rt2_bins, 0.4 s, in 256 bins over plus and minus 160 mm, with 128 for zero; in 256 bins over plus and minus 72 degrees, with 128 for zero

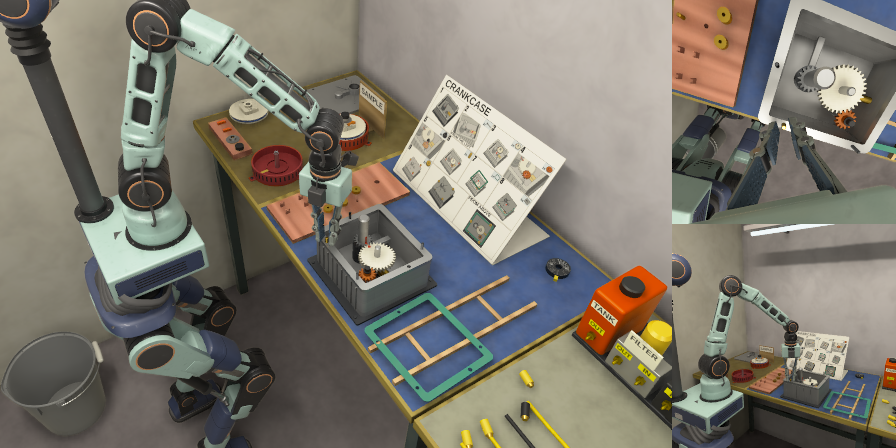R 341 -232 125, 0 0 -100, 54 -84 0, 20. Base. Camera -132 -1036 1061, 38 61 -70, 85 -53 0

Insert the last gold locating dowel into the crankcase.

0 130 132 137 128 128 128 219 128 128 128
